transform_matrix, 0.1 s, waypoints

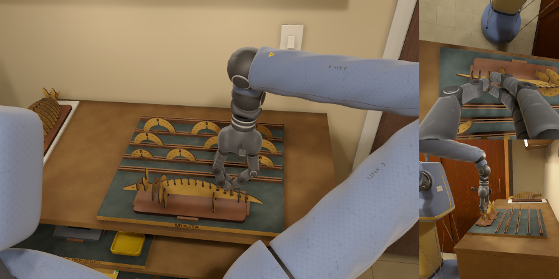R 588 -232 126, -14 13 -98, -5 99 14, 0, tips 0 -10 176, 15 10 178, -15 9 178. Base. Camera -147 -307 905, 75 14 -65, 14 -99 -4
matrix: -0.989 -0.050 -0.141 0.588 -0.068 0.989 0.130 -0.232 0.133 0.138 -0.981 0.126; gripper: 0.000; thumb: 0.000 -0.010 0.176; index: 0.015 0.010 0.178; middle: -0.015 0.009 0.178
base: 0.000 0.000 0.000

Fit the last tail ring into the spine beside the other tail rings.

matrix: -0.990 -0.052 -0.129 0.587 -0.069 0.989 0.134 -0.232 0.120 0.141 -0.983 0.120; thumb: 0.000 0.003 0.170; index: 0.015 -0.001 0.173; middle: -0.015 -0.002 0.173
